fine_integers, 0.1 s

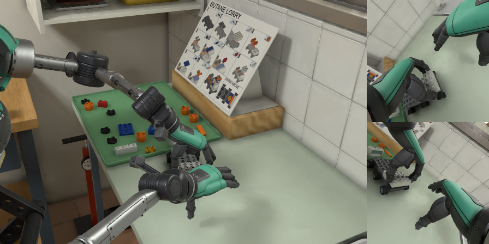R 567 -95 65, 26 29 -92, 77 52 38, 96, tips 15 -12 123, 21 106 124, 4 106 125, -13 107 122, -28 104 102. L 548 13 61, -1 1 -100, -100 1 1, 57, tips 15 -8 125, 24 -80 125, 6 -81 125, -11 -42 56, -22 -42 51. Base. Camera 391 -802 674, 14 86 -49, 99 -16 1
56712,-9537,6454,13789,26450,5816,9600,1496,-1205,12306,2111,10567,12423,397,10635,12531,-1253,10672,12162,-2814,10438,10222,54811,1313,6081,-22062,22309,175,5743,1469,-808,12454,2391,-8042,12531,636,-8060,12488,-1050,-4245,5604,-2209,-4215,5095,0,0,0

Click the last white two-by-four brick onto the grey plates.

56708,-9524,6455,13788,26450,5813,9600,1492,-1201,12307,2112,10562,12425,393,10631,12533,-1256,10666,12163,-2816,10434,10224,54882,1537,5843,-22089,22229,259,4270,1694,-4312,11779,2233,-6181,12246,537,-6313,12013,-1025,-4230,5632,-2167,-4216,5077,-3,-1,0
